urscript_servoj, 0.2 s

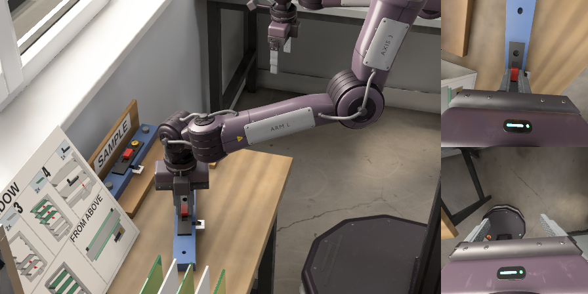R joints -7 2 -12 100 8 -93 5, 412 -163 111, 0 0 -100, 0 -100 0, 110. L joints 9 13 25 68 -42 -79 -53, 451 414 50, 0 0 -100, -92 -38 0, 15. Torso joints 820. Base. Camera -11 1339 1027, 29 -73 -62, -93 -36 -2
servoj([-0.1143, 0.0321, -0.2101, 1.7455, 0.1318, -1.6265, 0.0806]) # right
rq_move(0) # right
servoj([0.1513, 0.2187, 0.4401, 1.1926, -0.7358, -1.3714, -0.9238]) # left
rq_move(221) # left
set_torso([0.820])
set_base([0.000, 0.000, 0.0000])

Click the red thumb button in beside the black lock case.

servoj([0.1514, 0.2209, 0.4341, 1.1881, -0.7317, -1.3661, -0.9230]) # left
rq_move(255) # left
set_base([0.000, 0.000, -0.0001])
